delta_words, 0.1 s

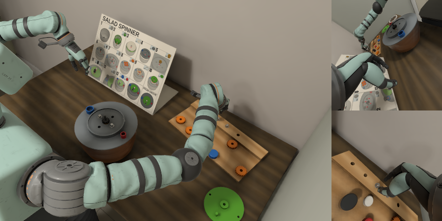R 237 817 741, 0 100 0, 75 0 66, 11, tips 13 23 104, 13 56 105, 6 36 62. L -315 706 854, 0 100 0, -88 0 48, 24, tips 13 -14 104, 13 -64 105, 6 -36 62. Base. Camera 878, 2 74 68, 100 -3 0

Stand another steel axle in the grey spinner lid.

R right 4 down 19 away 4 open 1t500500500i500500500m500500500 L right 0 open 1t500501500i500499500m500500500 B500500500
